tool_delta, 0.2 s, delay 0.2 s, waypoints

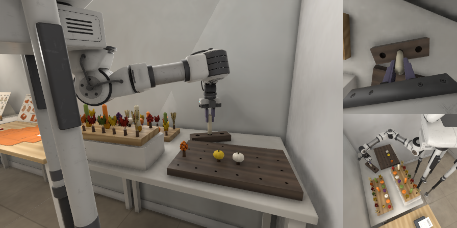R 201 261 918, 0 100 0, 99 0 12, 21. Base. Camera 382, -1 23 97, 100 5 0

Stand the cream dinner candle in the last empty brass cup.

R502488432500501500494 B499500500
